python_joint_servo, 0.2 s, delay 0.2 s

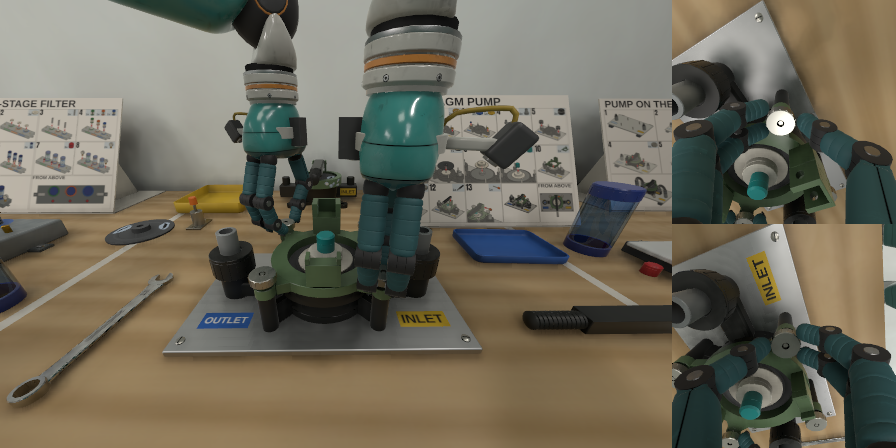R joints 97 44 -82 112 -88 80 103, 381 -47 85, 0 1 -100, -96 26 0, 22, tips 0 -20 145, 12 19 146, -12 19 146. L joints 98 41 -84 85 -83 80 34, 500 73 85, -1 -1 -100, 87 -49 0, 24, tips 0 20 145, 12 -21 146, -12 -21 147. Torso joints 479. Base. Head 0 25. Camera 200 0 216, 91 0 -42, 0 -100 0
right.servo_j([1.692, 0.776, -1.435, 1.960, -1.542, 1.390, 1.798])
right.gripper.move(0.022)
right.move_thumb(0.000, -0.020, 0.145)
right.move_index(0.012, 0.019, 0.146)
right.move_middle(-0.012, 0.019, 0.146)
left.servo_j([1.705, 0.721, -1.468, 1.486, -1.453, 1.398, 0.588])
left.gripper.move(0.024)
left.move_thumb(0.000, 0.020, 0.145)
left.move_index(0.012, -0.021, 0.146)
left.move_middle(-0.012, -0.021, 0.147)
torso.move(0.479)
base.move(0.000, 0.000, 0.000)
head.move(0.000, 0.438)

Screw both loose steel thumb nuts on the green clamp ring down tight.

right.servo_j([1.681, 0.772, -1.416, 1.961, -1.553, 1.406, 0.874])
right.move_thumb(0.000, -0.020, 0.144)
right.move_index(0.012, 0.018, 0.146)
right.move_middle(-0.012, 0.018, 0.146)
left.servo_j([1.740, 0.727, -1.518, 1.490, -1.420, 1.364, 1.508])
left.gripper.move(0.026)
left.move_index(0.012, -0.019, 0.146)
left.move_middle(-0.012, -0.020, 0.147)
head.move(0.002, 0.437)
